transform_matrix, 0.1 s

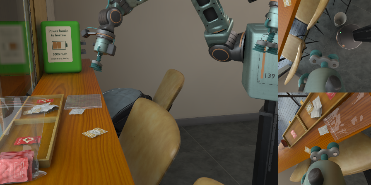R 468 -572 140, 41 -5 -91, -85 -38 -36, 40. L 445 -37 229, 6 -24 -97, -85 50 -18, 40. Camera 1205 81 309, -81 -52 -25, -54 84 0
right matrix: 0.329 -0.853 0.406 0.468 -0.924 -0.380 -0.049 -0.572 0.195 -0.359 -0.913 0.140; gripper: 0.040
left matrix: -0.527 -0.848 0.057 0.445 -0.831 0.500 -0.243 -0.037 0.178 -0.176 -0.968 0.229; gripper: 0.040

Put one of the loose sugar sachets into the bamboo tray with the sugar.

right matrix: 0.258 -0.885 0.388 0.500 -0.951 -0.304 -0.059 -0.583 0.170 -0.354 -0.920 0.110
left matrix: -0.527 -0.848 0.056 0.446 -0.831 0.500 -0.243 -0.037 0.178 -0.175 -0.968 0.229
